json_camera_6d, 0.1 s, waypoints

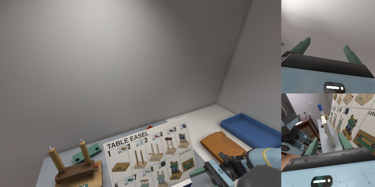R 240 379 496, -96 25 -13, -21 -34 91, 65. L -482 -241 200, -4 -43 90, -75 61 26, 110. Base. Camera 655, 0 -89 -46
{"right": {"position": [0.240, 0.379, 0.496], "rotation": [-0.182, -0.905, -0.384, -0.213, -0.345, 0.914], "gripper": 0.065}, "left": {"position": [-0.482, -0.241, 0.200], "rotation": [0.665, 0.662, 0.344, -0.745, 0.614, 0.259], "gripper": 0.110}, "base": [0.000, 0.000, 0.000]}

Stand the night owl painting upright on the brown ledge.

{"right": {"position": [0.234, 0.394, 0.510], "rotation": [-0.237, -0.820, -0.520, -0.317, -0.441, 0.840], "gripper": 0.060}, "left": {"position": [-0.482, -0.241, 0.201], "rotation": [0.661, 0.665, 0.348, -0.749, 0.612, 0.254], "gripper": 0.110}, "base": [0.000, 0.000, 0.000]}
